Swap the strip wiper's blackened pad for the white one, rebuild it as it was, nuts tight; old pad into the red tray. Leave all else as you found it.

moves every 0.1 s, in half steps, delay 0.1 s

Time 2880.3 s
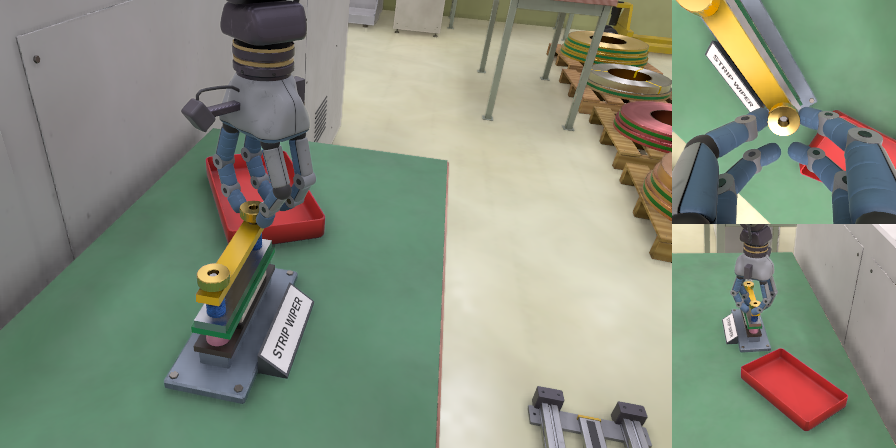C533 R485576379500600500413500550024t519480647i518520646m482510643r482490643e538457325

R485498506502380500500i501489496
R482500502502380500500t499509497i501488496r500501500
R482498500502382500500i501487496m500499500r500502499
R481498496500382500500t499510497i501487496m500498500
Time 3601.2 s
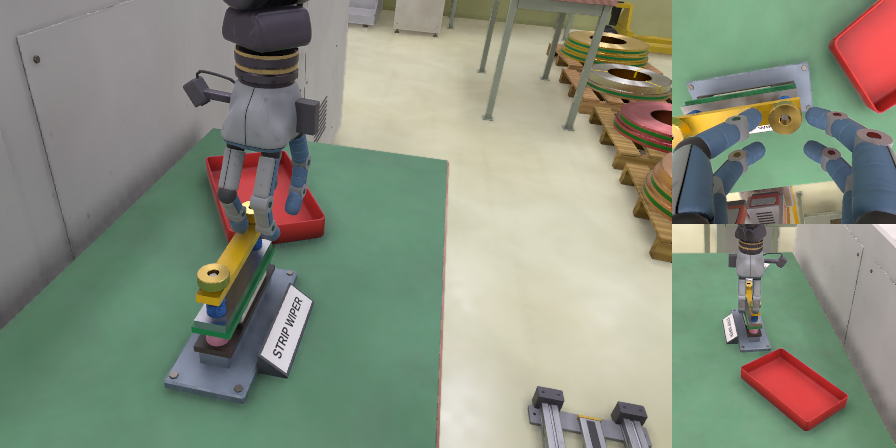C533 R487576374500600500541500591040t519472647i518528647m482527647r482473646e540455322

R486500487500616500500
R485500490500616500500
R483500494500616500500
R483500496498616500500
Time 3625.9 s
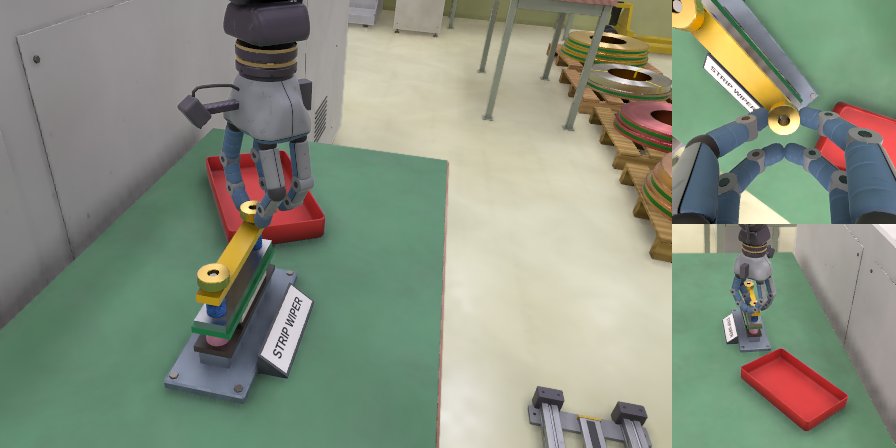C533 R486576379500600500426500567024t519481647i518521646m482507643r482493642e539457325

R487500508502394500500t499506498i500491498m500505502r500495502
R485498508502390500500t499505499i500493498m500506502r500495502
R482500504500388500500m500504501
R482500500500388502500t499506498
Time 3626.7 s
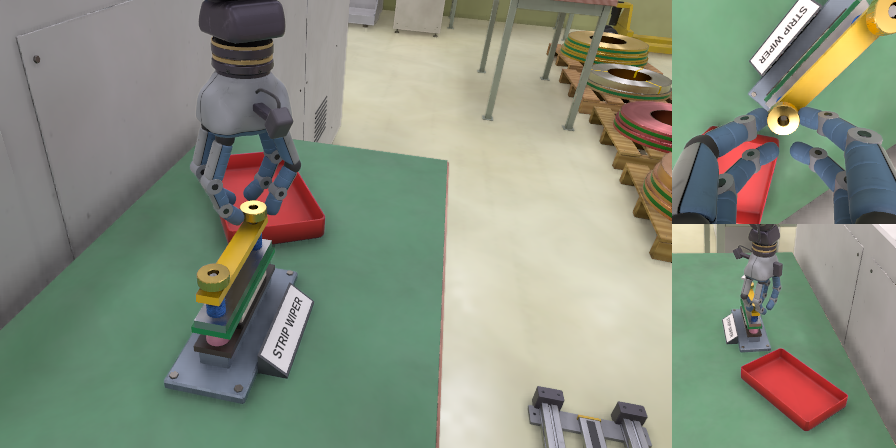C533 R480576379500600500430500429025t518479647i518520647m482512644r482487645e535458325

R490498485500388502500i501488496
R492498485500388502500i501489496m500498499
R498500482500388500500i501488496m500499500
R500500482502388500500t499511496i501486495m500498499r500503499
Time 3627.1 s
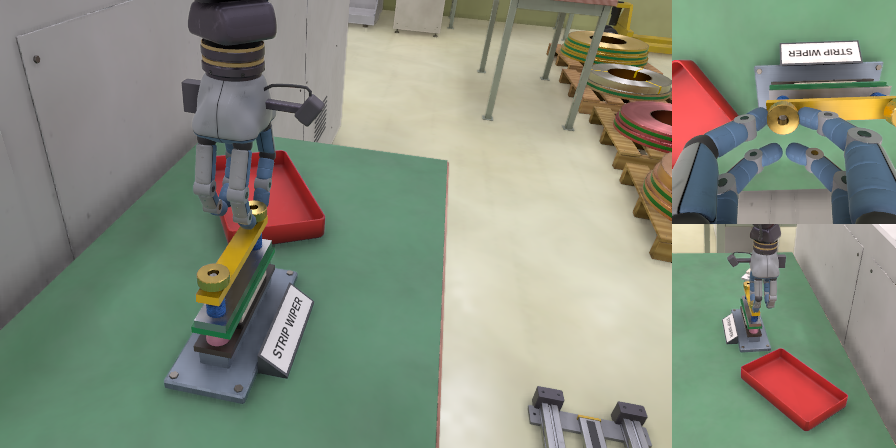C533 R479576376500600500500500400024t520480647i518520646m482509643r482491643e535458324

R500500484502400502500t499512496i501486495m500497499
R505500487500418500500t499511497i501488496m500499500r500501500
R503500492500446500500t499512496i502486496m500499500r500501500
R499500494500474500500i502486496
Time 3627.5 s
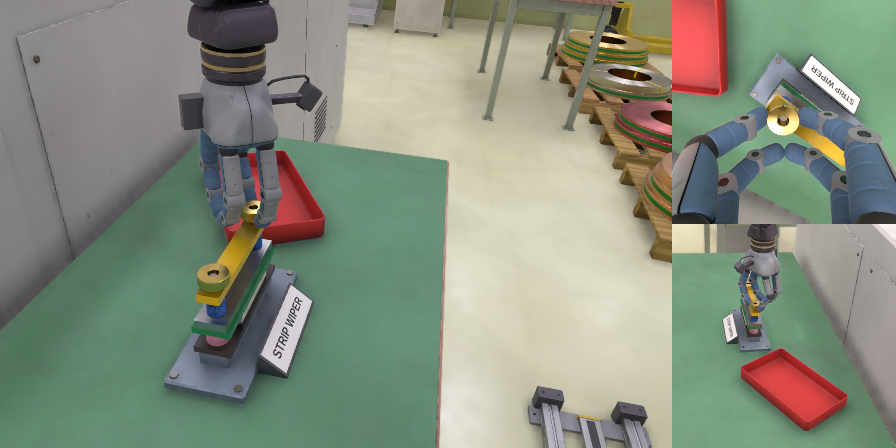C533 R480576373500600500555500417024t519480647i518520646m482508642r482492643e536457322

R500498498500492500500t499510496i502488496m500501500r500499500
Rt499509497i502490497m500502501r500498501
Rt499508497i502491497m500503501r500497501
R500500500500504500500t500504499i501495499m500501501r500499501
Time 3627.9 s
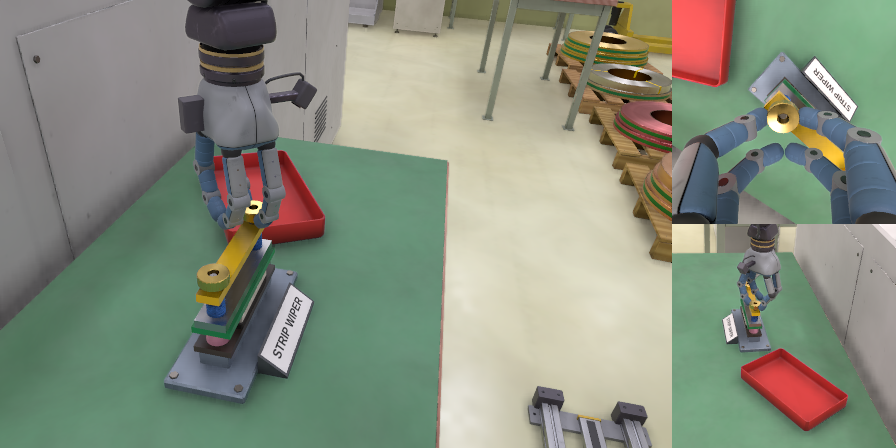C533 R480576373500600500558500419024t519480647i518520647m482509643r482491643e536457322

R500500500500510500500t501500500i500499500m500499499r500501499
R498500502500522500500i500501500m500499499r500501499
R496500504500536500500t500500499
R497500508498560500500t499500500i500501500m500501500r500499500
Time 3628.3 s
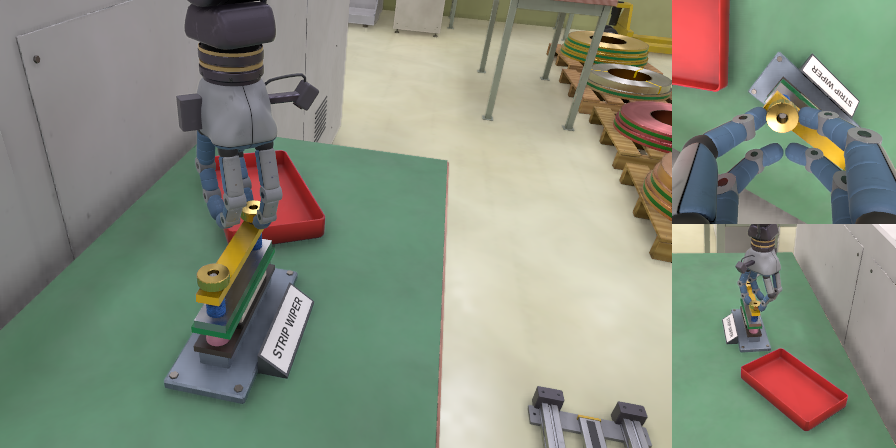C533 R479576373500600500550500413027t520478647i518521647m482508642r482491643e536457322

R497500512498588500500t500499500i500501500
R500500516500606500500t500496500i500505500m500506501r500494501
R502500518500614500500t500492500i500507500m500515503r500486503
R504500518500616500500t499493499m500516503r500484503
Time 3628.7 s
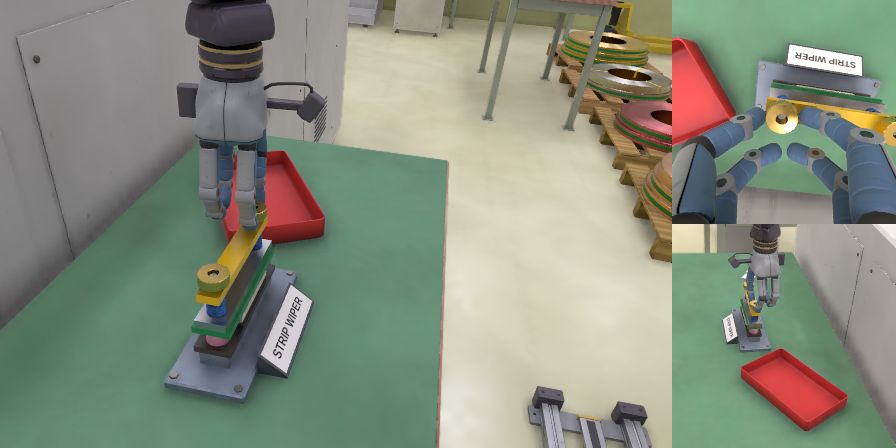C533 R479576377500600500480500402035t519474647i518525647m482514643r482486644e535458324

R508502517498616500500t499497500i500503500m500513503r500487503
R512502513498616500500t500501500m500507502
R514500513498616500500t500502500m500504501r500496501
R515500508500616500500
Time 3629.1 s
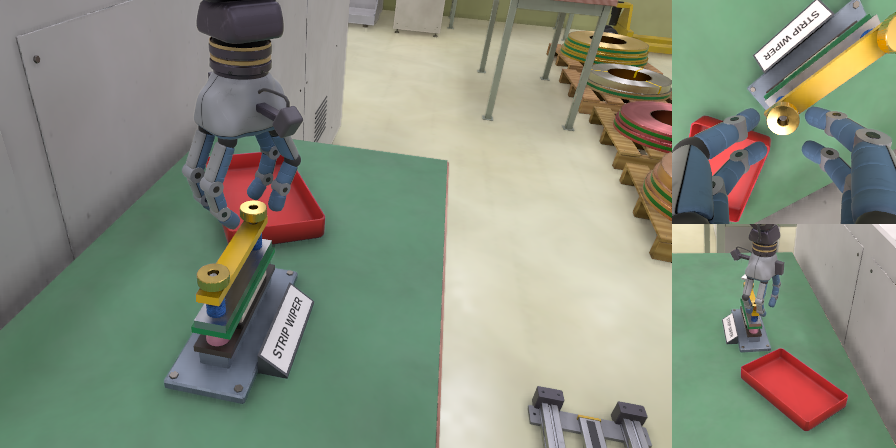C533 R481576379500600500415500448041t519471647i518528647m482526647r482474646e536458326

R517500506500616498500
R518500500498616498500r500499500
R518500498498616500500
R517500494500616500500
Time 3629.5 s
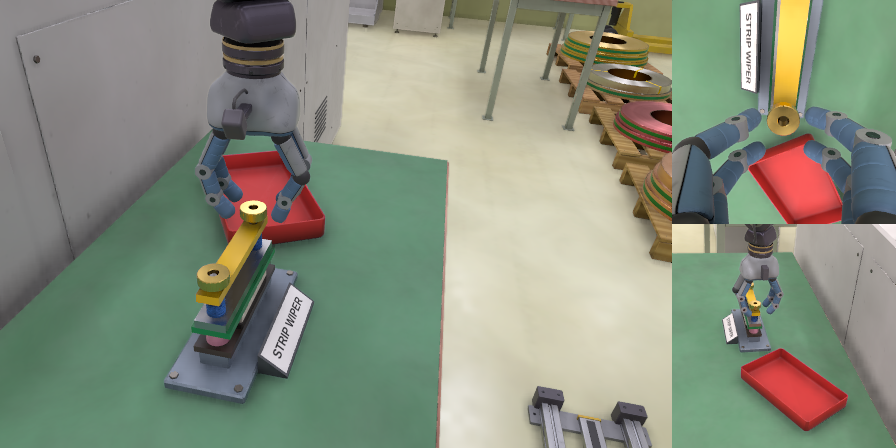C533 R485576380500600500403500526040t518472647i518528647m482528647r482472647e538457325

R515500492500616500500
R511500489500616500500
R509500487498616500500
R506502483498616500500
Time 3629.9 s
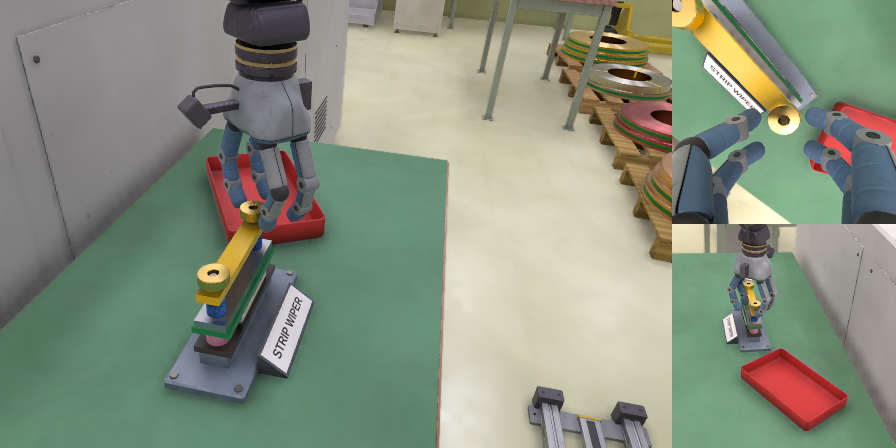C533 R487576378500600500452500588040t518472647i518528647m482528647r482472647e540456324

R506500483498616500500
R502500482500616500500
R498500482500616500500
R492500485498616500500
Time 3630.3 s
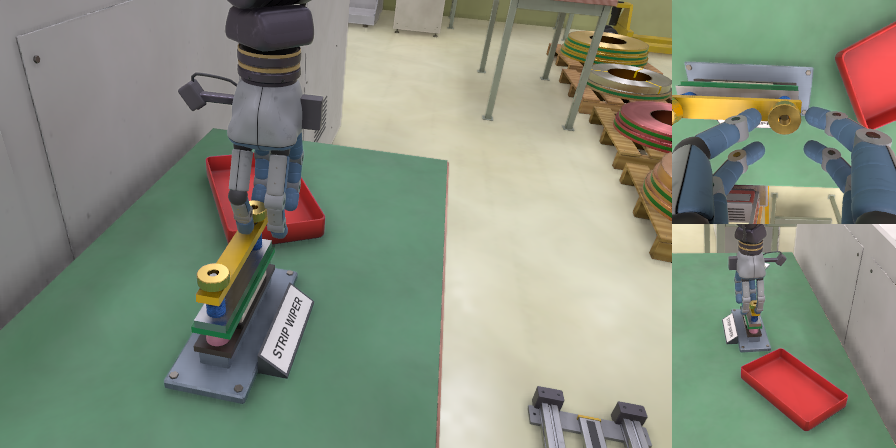C533 R488576375500600500521500598040t518472647i518528647m482528647r482472647e540455322

R490500487498616500500
R486500487498616498500
R485500490498616498500
R483500494500616500500
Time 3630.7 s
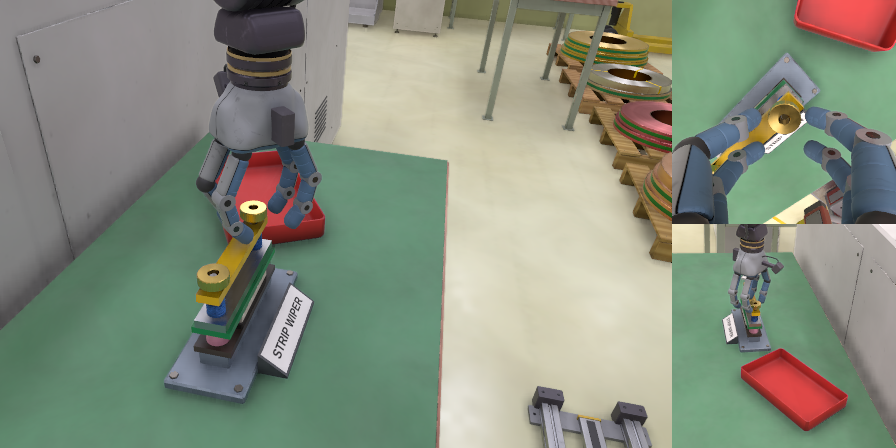C533 R485576372500600500590500543040t518472647i518528647m482528647r482472647e539455321

R483500496500616500500
R482500500500616500500
R482500504498616500500
R488500503498592500500
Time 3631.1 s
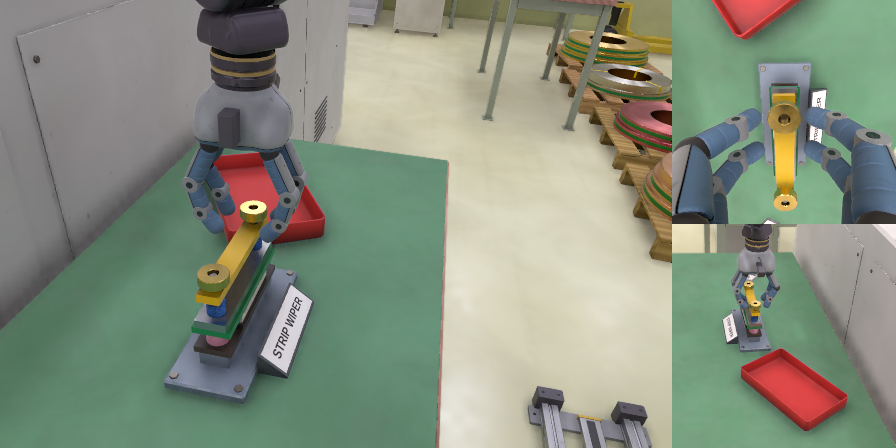C533 R482576372500600500593500464040t518472647i518528647m482528647r482472647e537456321

R494500503500548500500
R498502500500514500500
hold
R500500500
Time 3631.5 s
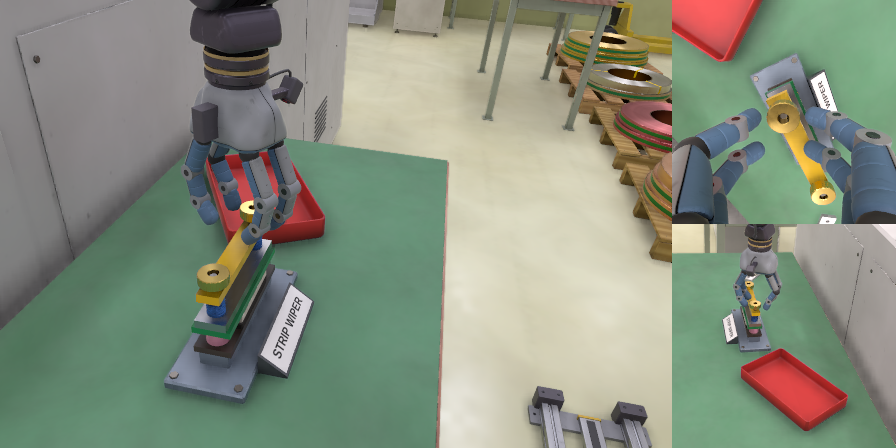C533 R481576372500600500583500444040t518472647i518528647m482528647r482472647e537456321

Rt500504500i500496500m500497500r500503500
Rt500507500i500494500m500495500r500505500
Rt500505500
Rt500505500i500494500m500495500r500505500
Rt500505500i500495500m500495500r500505500
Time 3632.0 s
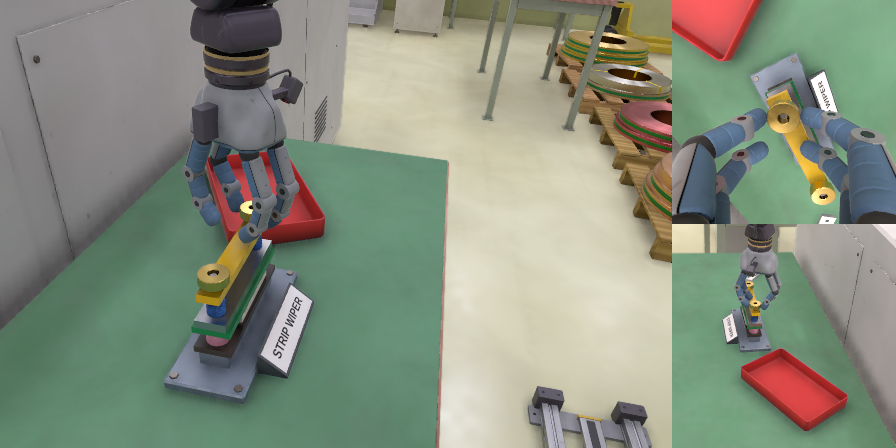C533 R481576372500600500583500445029t518478647i518522647m482523647r482477647e537456322

Rm500495500r500505500
Rt500504499i500493498m500495499r500505499
Rt500507497i500487495m500491496r500509496
Rt500511495i500482493m500487494r500513494
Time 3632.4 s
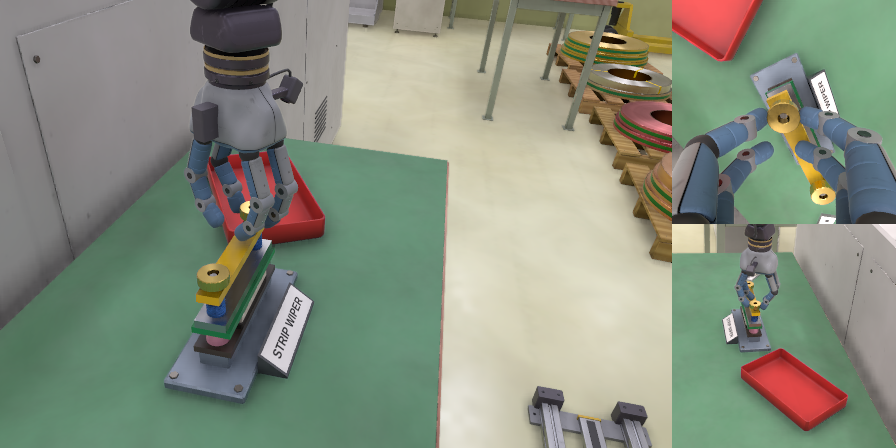C533 R481576372500600500583500445025t518479647i518521647m482516645r482483645e537456322

Rr500511496
R502500500500496500500t500513495i500481493m500491497r500508497
R502500500500486500500t500513496m500496499r500504499
R504500498500468500500
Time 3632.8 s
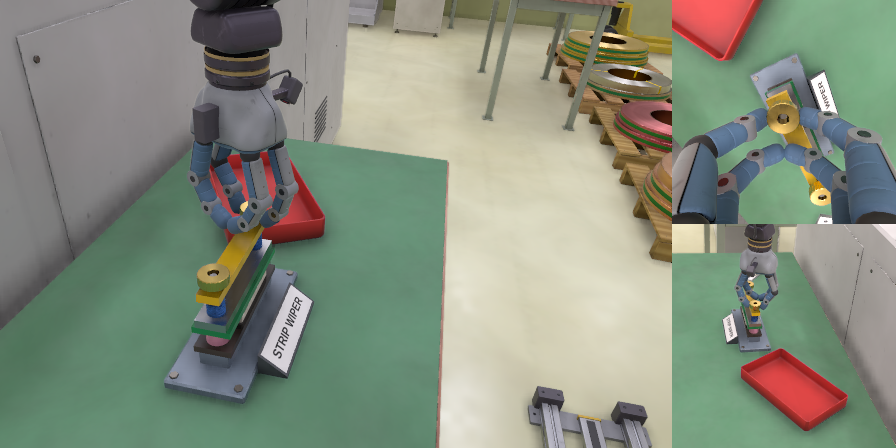C533 R481576372500600500586500448024t519480646i518520646m482506641r482493642e537456322

R508500497500450500500m500498500
R512498497502426500500
R516500498502402500500t499511496i500484494m500500501r500501500
R516500500502388500500t499510497i500486496m500501501r500499501
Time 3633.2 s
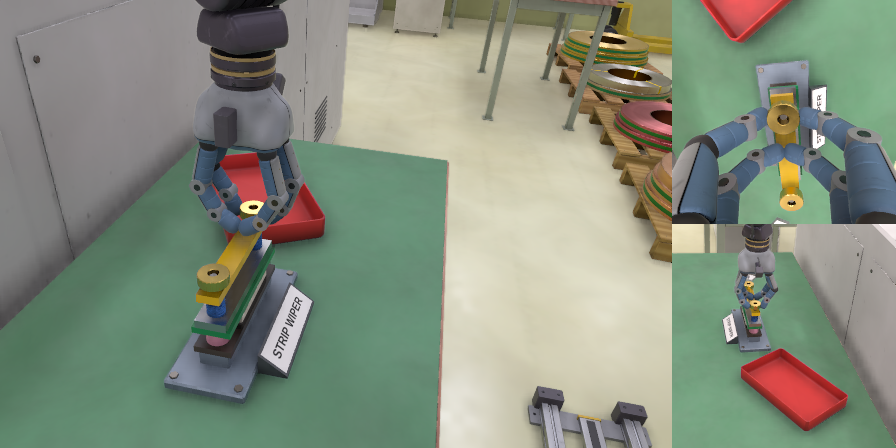C533 R483576371500600500600500494024t519480647i518520647m482507642r482493642e538455321

R517500504500382500500t499509497i500487496m500502501r500498501
R515498506500380500500t499508498i500489497m500503501r500497502
R513500511500380500500t499507498i500489497m500504502r500496502
R512500513502382502500t500505498i500490497m500505501r500495501
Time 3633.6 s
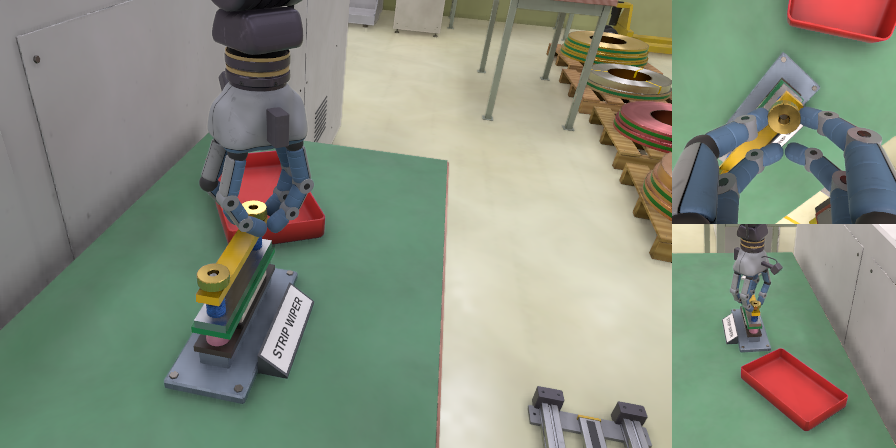C533 R486576372500600500579500561024t519481647i518521647m482509643r482491643e539455321

R508500517502382502500t500504498i500492497m500505501r500495501
R506500515500380500500t500504499i500493498m500505501r500495501
R502500518500380500500t500505498i500491497m500501500r500499500
R500500516502382500500t499509497i500485495m500495498r500505498
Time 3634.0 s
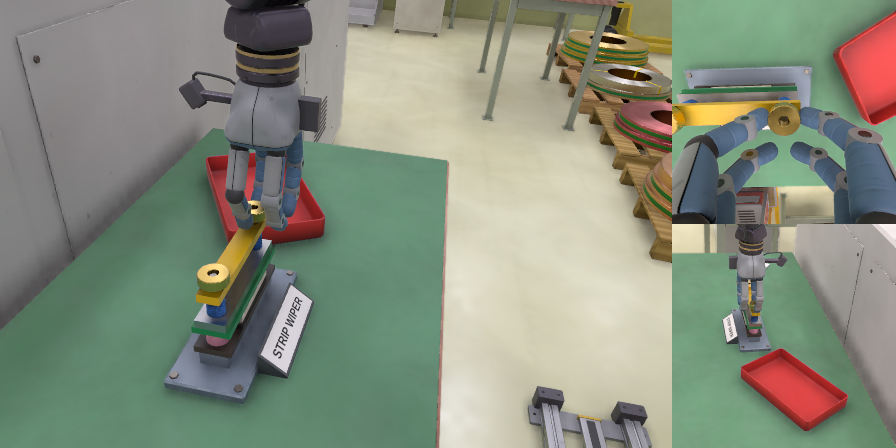C533 R487576376500600500498500600025t519480647i518521647m482514645r482485645e540455323

R498500516502382500500t499512496i501480493m500490496r500511496
R492500515502380500500m500490497
R490500515500380500500i501481493m500494498
R487500512500382500500t499510496i501483494m500499500r500501500
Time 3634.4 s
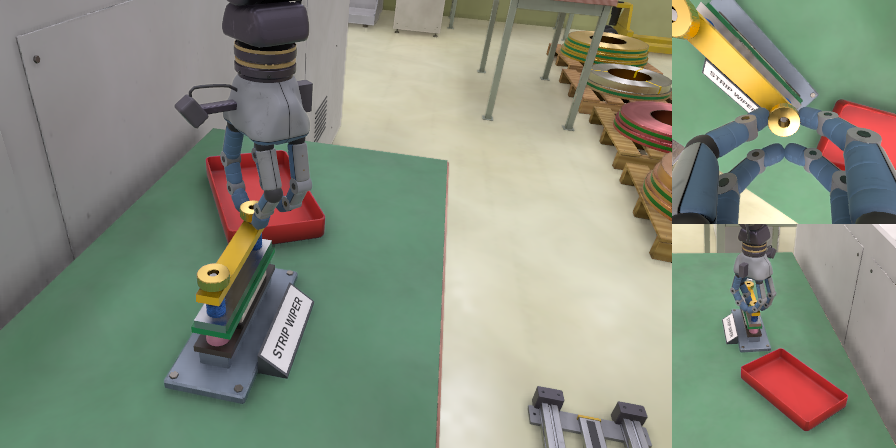C533 R486576379500600500425500566024t519480647i518520647m482506642r482493642e539457325

R485500508502382500500t499509497i501486496m500502501r500498501
R485498506502380500500t499507498i501489497m500504502r500496502
R482500502502380500500t499507498i501490497m500505502r500495502
R482500500500380502500t499506498i501491497m500505501r500495501
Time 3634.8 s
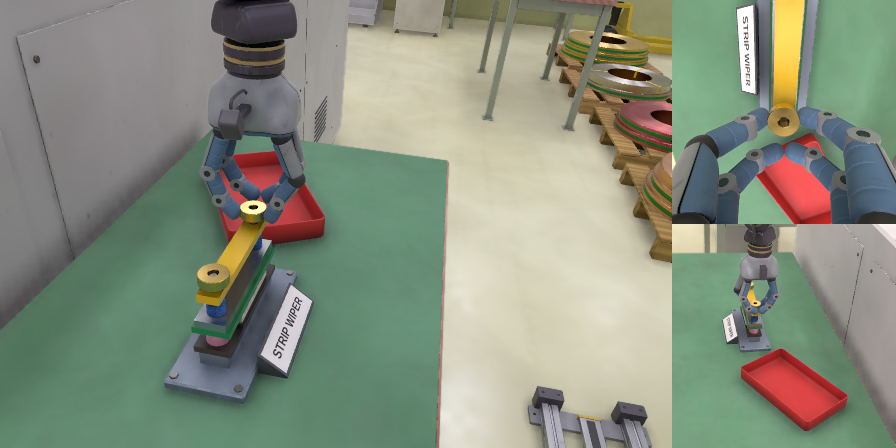C533 R483576380500600500401500490024t519480647i518520647m482510644r482490644e537458326

R481500496500380502500t499505498i501493498m500504501r500496501
R485500490502380500500i501493498m500504501r500496501
R486498487502382500500t500508498i501490497m500499500r500501500
R490498485502382500500t500511497i501485495m500493498r500507498
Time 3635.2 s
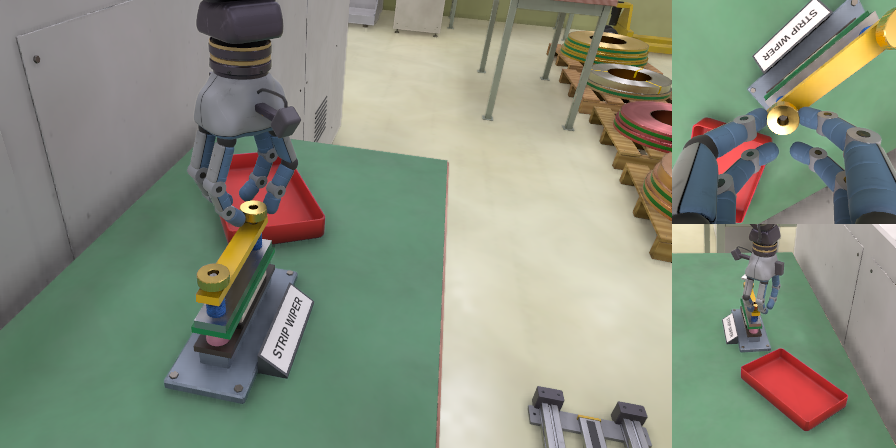C533 R480576378500600500440500420025t519479647i518520647m482514645r482486645e535458325

R492500485500382502500t500513495i501482493m500490496r500510496
R496500480500382500500i501483494m500493497r500507497
R500500480500382500500t499510497i501486496m500500499r500500499
R498498484502392502500t498508498i501490497m500504502r500496502
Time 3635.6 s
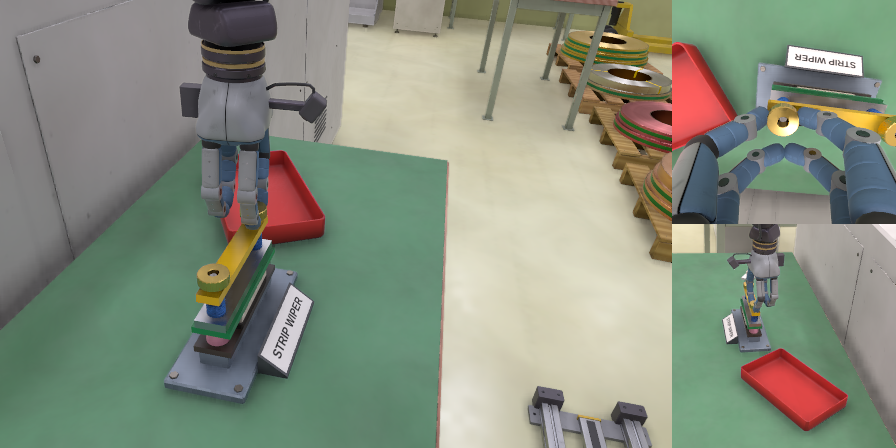C533 R479576376500600500508500400024t520480647i518519647m482507642r482493642e535458324

R503500488500414500500t499506498i501492497m500506502r500494502
R505500491500444500500t499507498i502491497
R504500496500474500500i502492497r500497501
Rt499508497i502490497m500499500r500501500
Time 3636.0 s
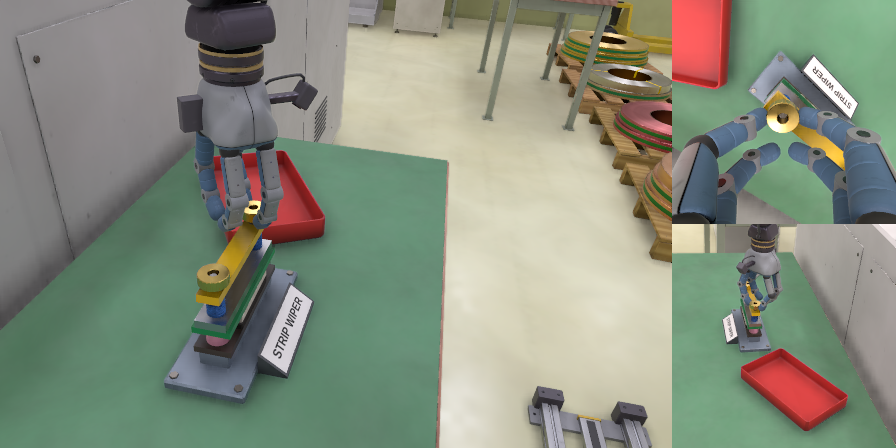C533 R480576373500600500558500418025t519479647i518520647m482512644r482488644e536457322

Rt499511496i502487496m500496499r500504499
R500500500i502487495
R500500500500504500500t500506498i501493498m500499499r500501499
R498500500500508500500t501500500i500501500m500503501r500497501
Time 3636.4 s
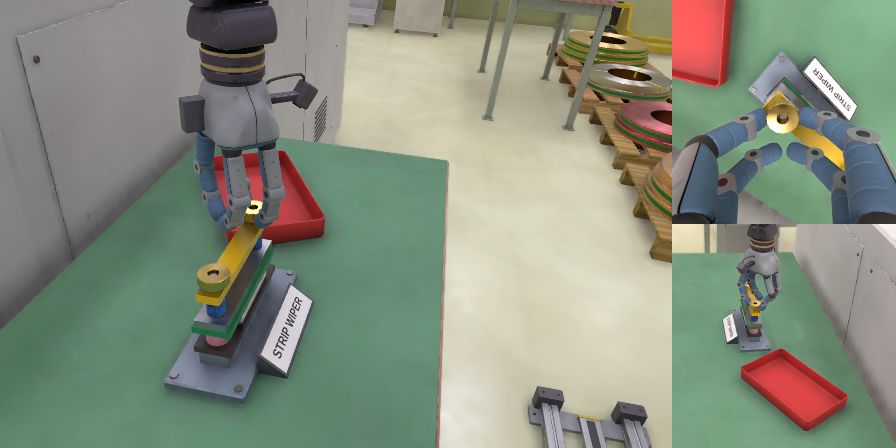C533 R480576373500600500557500418024t518479647i518519647m482509643r482491643e536457322

R498500502500520500500t500499500m500504501r500496501
R496500504500534500500t500499500i500501500m500504501r500496501
R497500508500558500500t500499500i500501500m500503500
R497500512498586500500t500499500i500501500m500503500r500497500
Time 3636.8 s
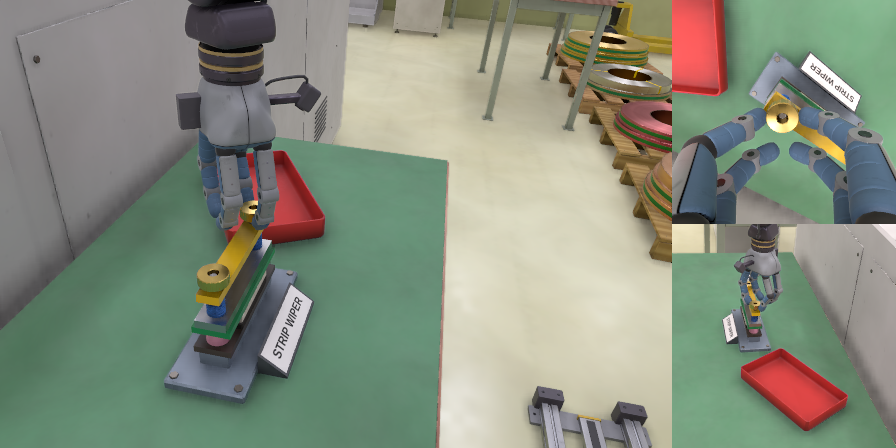C533 R479576374500600500542500409028t519477647i518521647m482513644r482487644e536457322

R500500516498608500500t500495500i500505500m500506501r500494501
R500500518498614500500t500492500i500507500m500511502r500489502
R504500518500614498500t500495500i500506500m500511502r500489502
R508502517500614498500t500499500m500509502r500491502
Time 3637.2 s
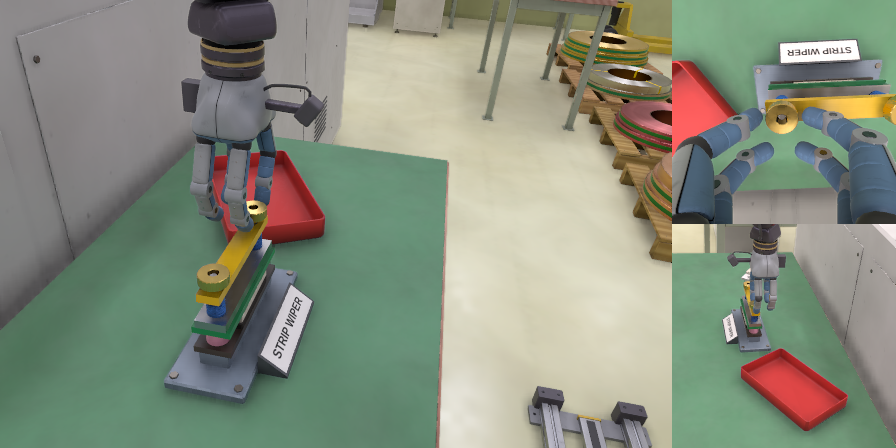C533 R479576378500600500461500408041t519470647i518527647m482522645r482478646e535458325

R512502513500616500500
R513500511500616500500t500501499
R515498508498614500500m500502500r500498500
R515500506498614500500
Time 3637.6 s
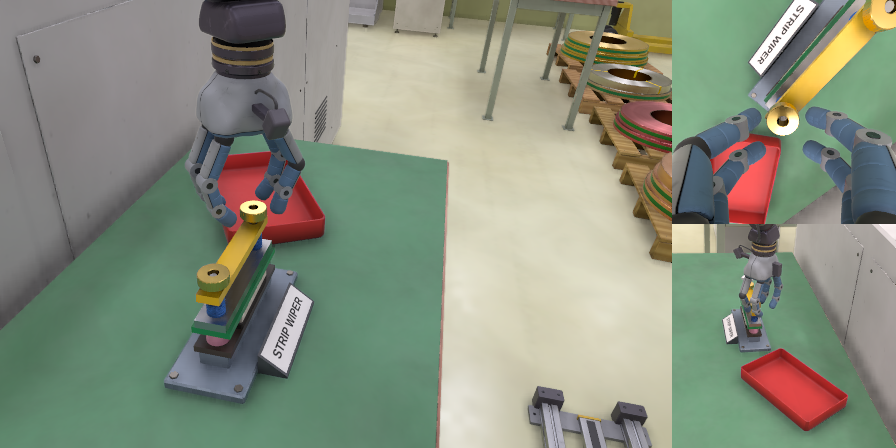C533 R482576380500600500407500464041t519472647i518528647m482527647r482473647e536458326

R516500502498614500500
R518500498500616500500
R518500496500616500500
R515500492500614500500
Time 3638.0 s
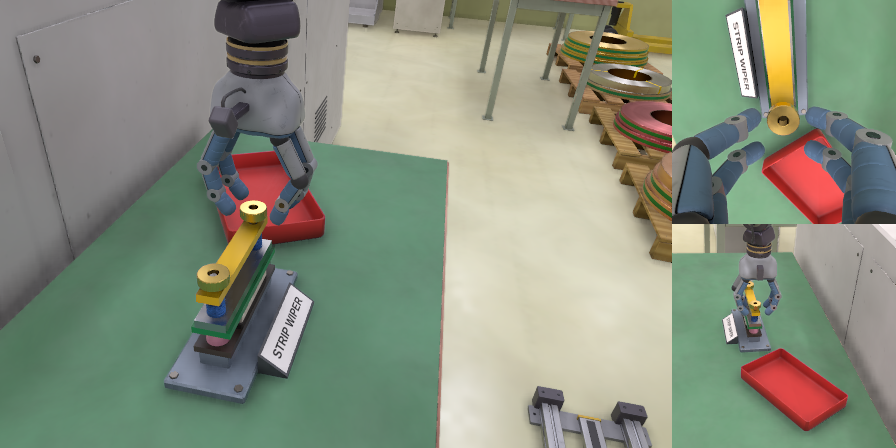C533 R485576380500600500410500543041t519471646i518528647m482528647r482472647e538457325

R513500488498614500500
R511500487498614500500
R507502489498592500500
R503500494500548498500
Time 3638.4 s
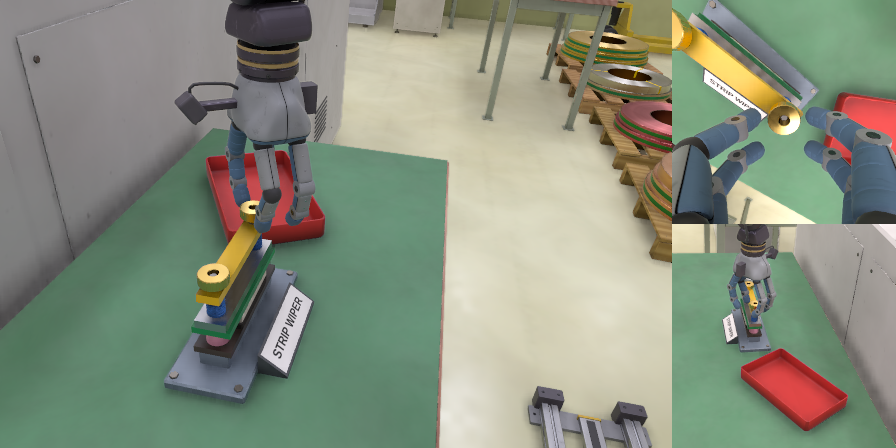C533 R487576378500600500458500591041t519471646i518528647m482528647r482472647e540456324

hold
R500500500500500500500
hold
hold
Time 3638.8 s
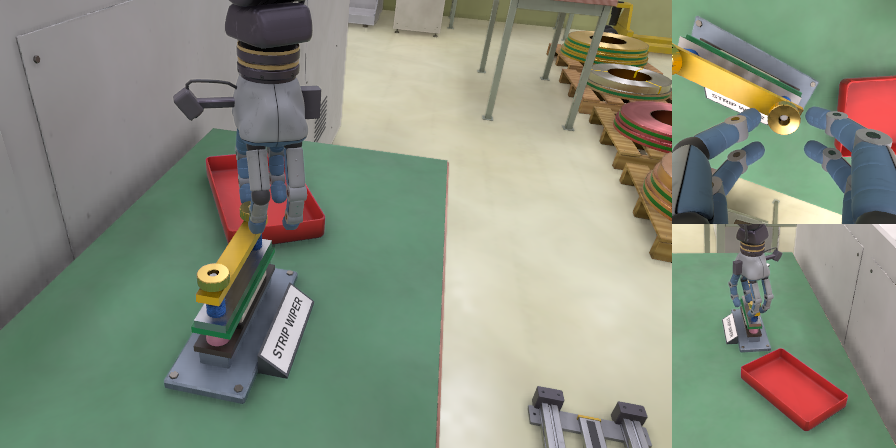C533 R488576377500600500469500595041t519471646i518528647m482528647r482472647e540456323

Rt500503500i500496499m500497500r500504500
Rt500506500i500494499m500493500r500507500
Rt500509500m500495500r500505500
Rt500504500i500495500m500495500r500505500
Rt500504500i500496500m500495500r500505500
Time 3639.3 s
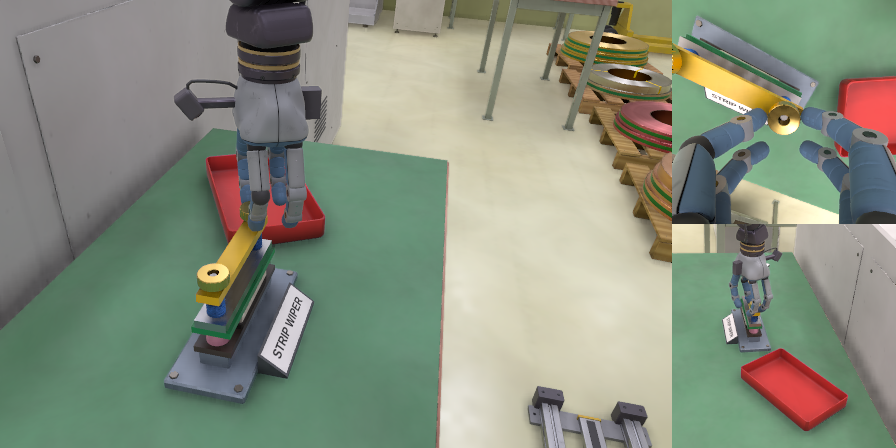C533 R488576377500600500469500595029t519478646i518523646m482523647r482477647e540456323

Rt500499500i500496500
Rt500503499i500497499m500497499r500504499
Rt500507498i500490497m500492497r500508497
Rt500512496i500485494m500486494r500514494
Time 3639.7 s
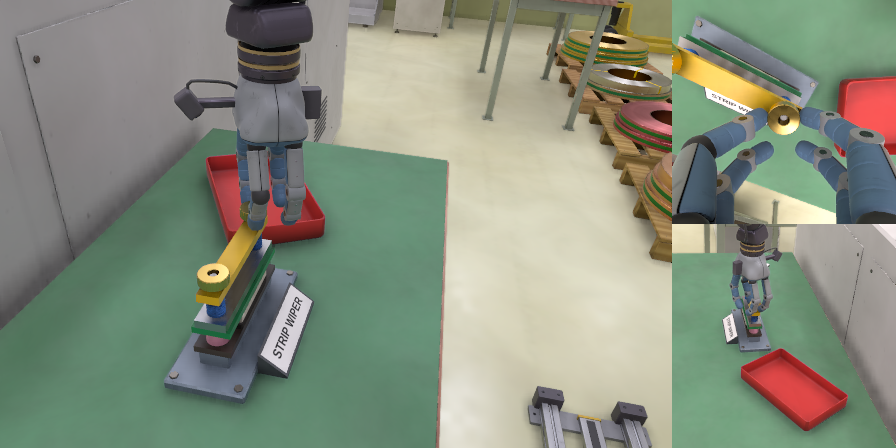C533 R488576377500600500469500595027t519479646i518522646m482518646r482482646e540456323

Ri500485494
R500500500500496500500t500512496i500483495m500491497r500509497
R500500502500486500500i500483495
R498498504500468500500
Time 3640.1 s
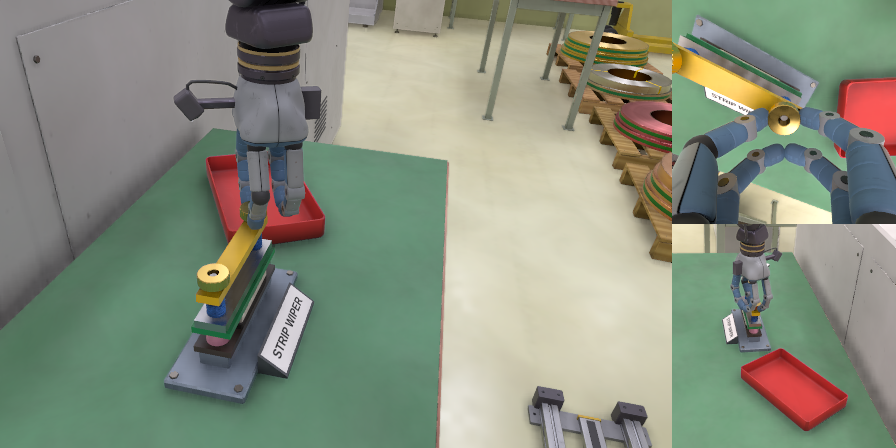C533 R487576377500600500465500594024t519481646i518521646m482507642r482493642e540456324

R497498506500450500500i500483494
R493500509500426500500
R489500511502402500500i500484495m500498500r500502500
R487500512502388500500t499510497i500485495m500499500r500501500
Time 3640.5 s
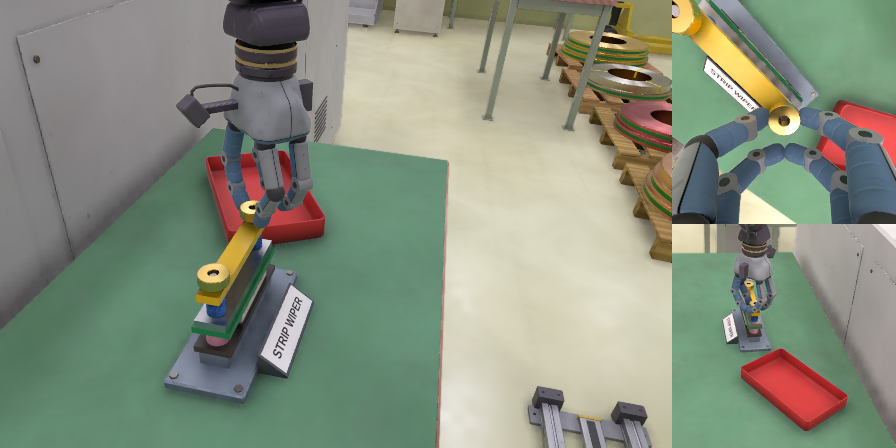C533 R487576379500600500432500574024t519481646i518521646m482507642r482494642e539456324

R485498508500382500500i500486495
R485500508500380500500t499508497i500488496m500501500r500499500
R482500502500380502500t499508498i500490497m500503501r500497501
R482500500502380502500t499507498i501492497m500504501r500496501
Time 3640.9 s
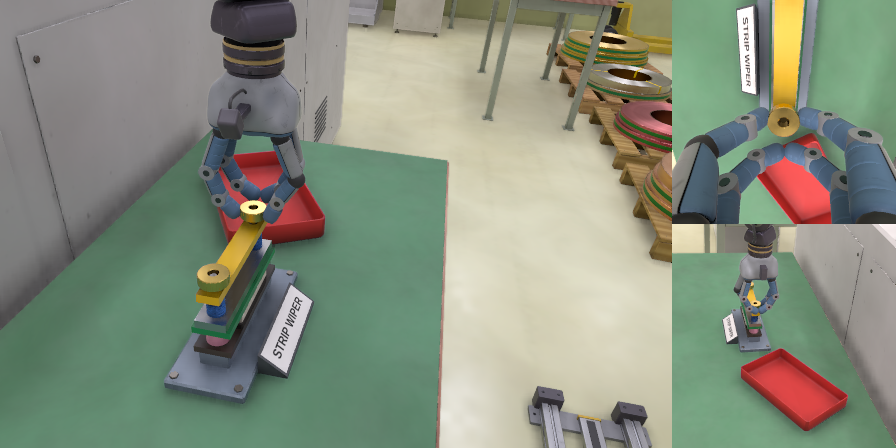C533 R483576380500600500400500490024t520480646i518520646m482508643r482492643e537458326

R482500498502380502500t499506498i501492498
R483500492502380500500i501493498m500503501r500497501
R485498490502382500500t499507497i501492497m500501500r500499500
R490500483500382500500t499508497i501490497m500499500r500501500
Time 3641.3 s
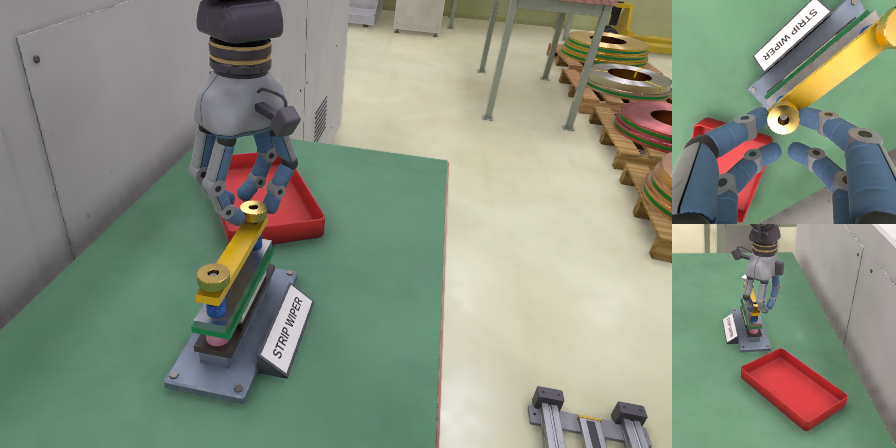C533 R480576379500600500440500420025t519479647i518520646m482511644r482489644e535458325

R492500483500382502500t499509497i501490497r500502499
R496500480500380502500t499511496i501488496m500495498r500505498
R500498482502380500500t499508498i501492498m500501500r500499500
R500500484502394500500t499509497i501491497m500499500r500500501
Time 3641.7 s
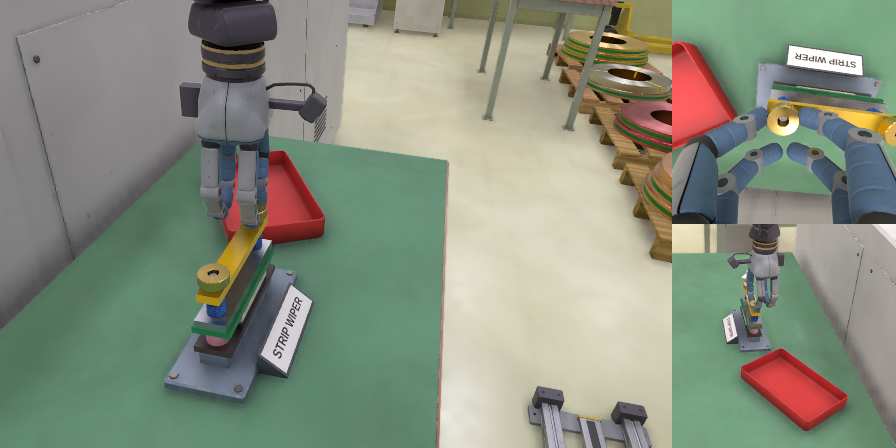C533 R479576375500600500519500402024t519480646i518520646m482509643r482492643e535457323

R505500487500416500500t500508498i501492498m500503501r500497501
R503500492500444500500t500509497i501490497m500501500r500499500
R502500496500474500500t500507498i501492498m500502501r500498501
Rt499506498i501494498m500503501r500497501
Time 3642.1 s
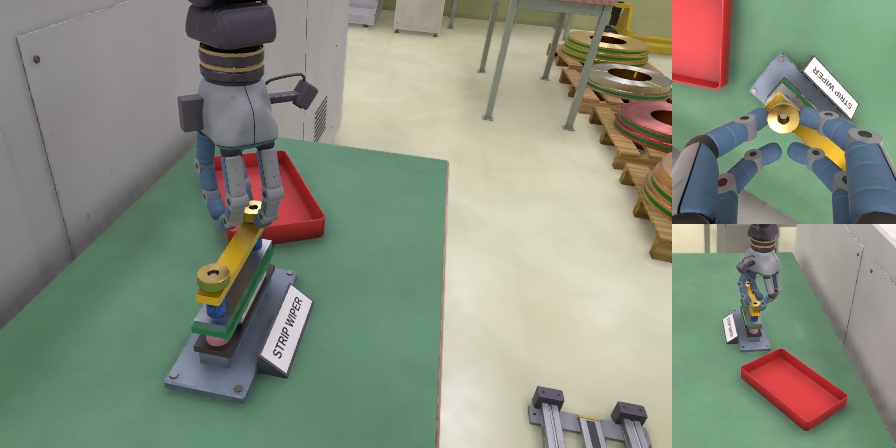C533 R479576373500600500557500418025t519480647i518520646m482511643r482490643e536457322

Ri501494498m500502501r500498501
R500500498500500500500t499507498i501492498m500501500r500500499
R500500500500502500500t500504499i501496499m500499500r500501500
R500500500500508500500t501500500i500499500
R498500502500520500500i500501500m500500499r500499500
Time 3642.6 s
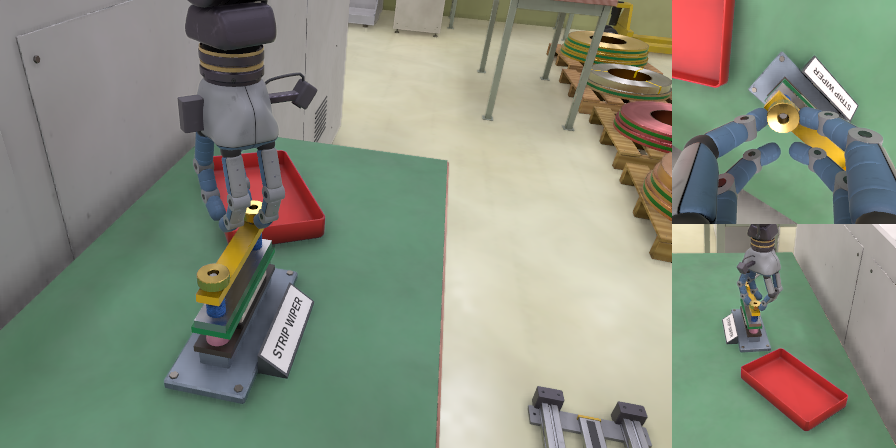C533 R479576373500600500556500417026t519479647i518521646m482512644r482489644e536457322

R498500504500536500500t500499500i500501500m500501500r500499500
R497500508498558500500i500502500m500502500r500498500
R497500512498584500500t500499500
R498500516500602500500t500496500i500505500m500506501r500494501
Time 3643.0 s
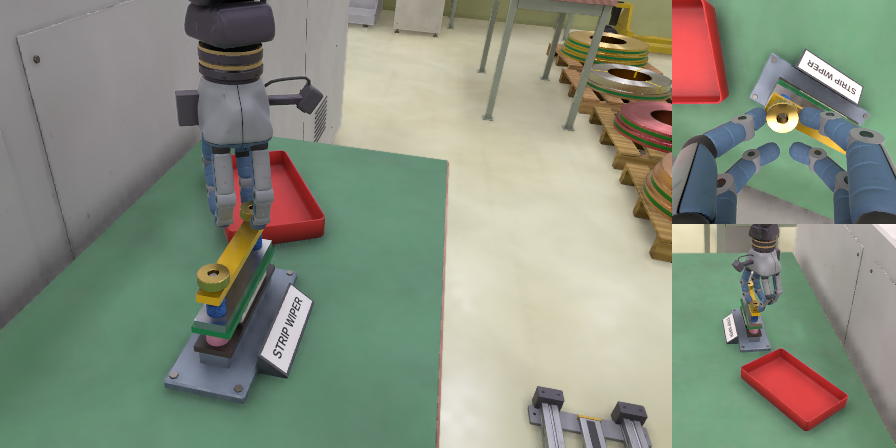C533 R479576375500600500520500402029t519477647i518522647m482513644r482487644e535457323

R500500516500610500500t500492499i500507500m500512502r500488502
R504500516498612500500t499494499i500505500m500512502r500487502
R508502515498610500500t499498500m500510502
R510500515500610498500m500506501r500494501
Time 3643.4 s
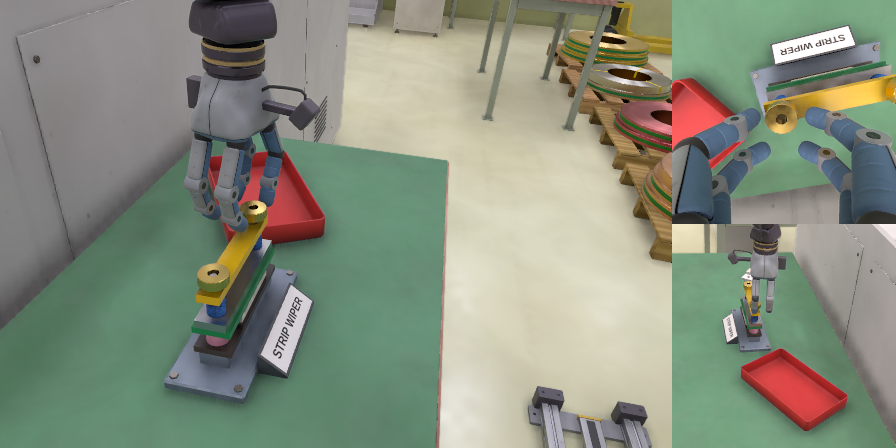C533 R480576378500600500446500416041t518471646i518528647m482524646r482475646e535458325

R512500513500610498500
R515500508498612500500t500501500
R517500506498612500500
R516500502500610500500
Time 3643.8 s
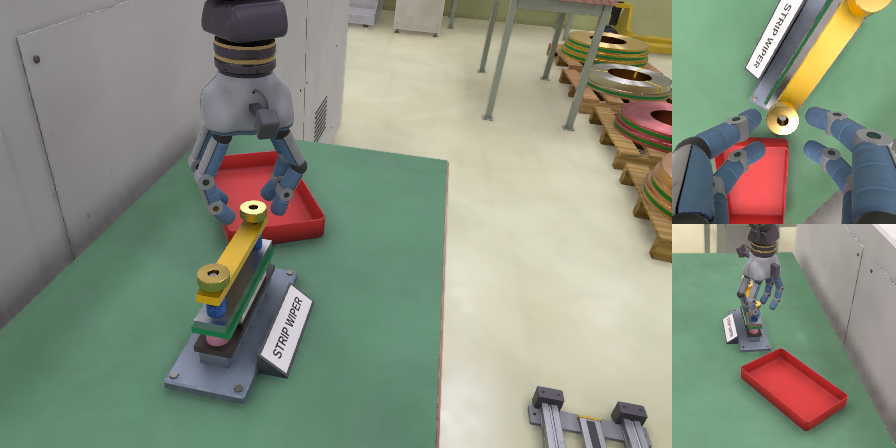C533 R482576380500600500405500469040t518472647i518528647m482527646r482473647e536458326

R516502500500610500500
R516500496500610500500
R515500494498610500500
R515500490498610500500
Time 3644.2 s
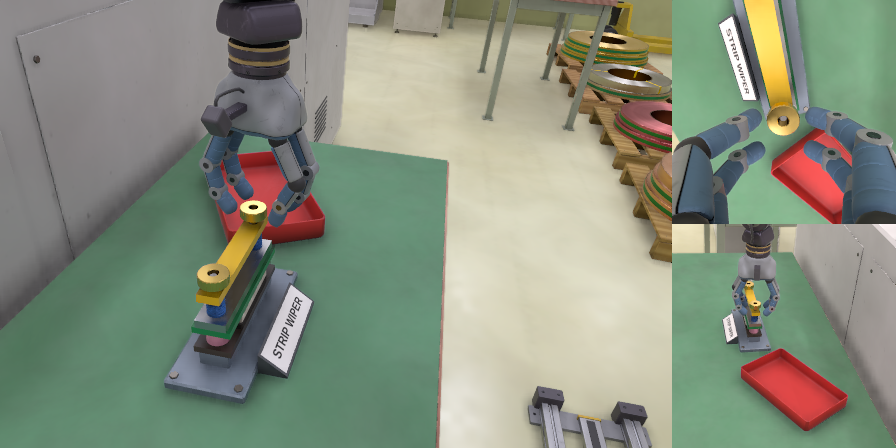C533 R485576380500600500410500544040t518472647i518528647m482527646r482473647e538457325

R513500488500610500500
R508500485500610498500
R506500483498612498500
R502500484498612500500
